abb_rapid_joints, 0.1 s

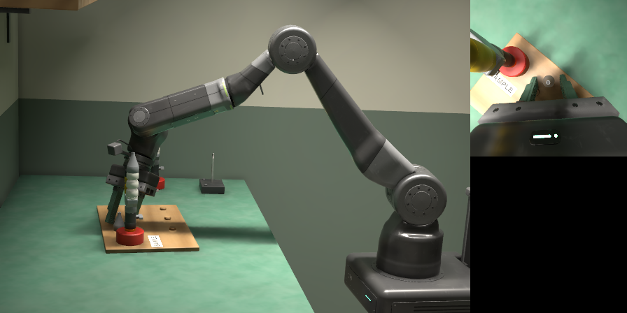R joints 10 51 60 26 57 -69, 719 -92 912, 30 32 -90, 74 -68 1, 44. Torso joints 424. Camera 784 1613 1444, -18 -96 -21, -98 17 5
MoveAbsJ [9.9,50.7,60.1,25.7,57.0,-69.4], vmax, fine, tool0;
g_MoveTo 44.4;
Set_torso [423.9];

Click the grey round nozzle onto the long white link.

MoveAbsJ [9.9,51.0,60.2,25.8,56.6,-69.5], vmax, fine, tool0;
